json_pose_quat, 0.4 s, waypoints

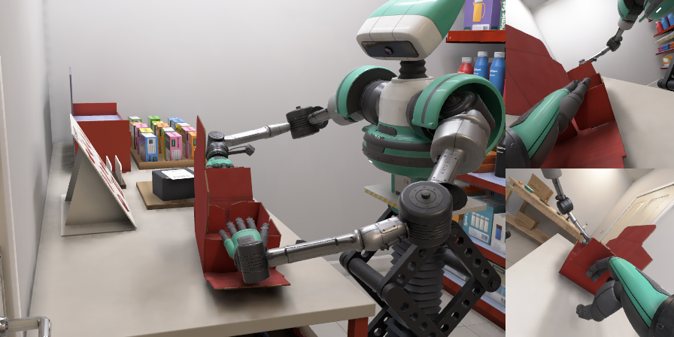R 442 -210 959, 7 51 -86, 12 85 52, 56, tips 15 9 124, 24 81 126, 6 79 126, -10 40 66, -21 39 60. L 470 124 900, -26 -58 -77, -1 80 -60, 30, tips 57 -103 74, 27 -143 97, 4 -153 102, -18 -145 98, -40 -123 85. Base. Camera 840 1270 1379, -29 -93 -22, -95 30 1
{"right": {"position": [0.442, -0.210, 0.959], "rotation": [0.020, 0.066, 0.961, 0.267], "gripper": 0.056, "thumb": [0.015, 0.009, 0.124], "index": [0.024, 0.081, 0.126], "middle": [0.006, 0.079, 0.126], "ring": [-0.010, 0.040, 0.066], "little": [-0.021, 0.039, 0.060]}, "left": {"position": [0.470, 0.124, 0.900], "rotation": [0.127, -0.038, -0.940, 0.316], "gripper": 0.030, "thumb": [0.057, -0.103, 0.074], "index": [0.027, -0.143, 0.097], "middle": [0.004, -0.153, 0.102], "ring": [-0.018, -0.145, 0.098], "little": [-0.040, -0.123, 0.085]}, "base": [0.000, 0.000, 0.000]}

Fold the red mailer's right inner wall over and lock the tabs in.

{"right": {"position": [0.447, -0.186, 0.968], "rotation": [0.023, 0.065, 0.940, 0.335], "gripper": 0.016, "thumb": [0.016, 0.030, 0.121], "index": [0.023, 0.070, 0.124], "middle": [0.006, 0.070, 0.123], "ring": [-0.010, 0.040, 0.065], "little": [-0.021, 0.039, 0.058]}, "left": {"position": [0.468, 0.124, 0.888], "rotation": [0.148, -0.030, -0.938, 0.311], "thumb": [0.057, -0.103, 0.076], "little": [-0.042, -0.119, 0.088]}}
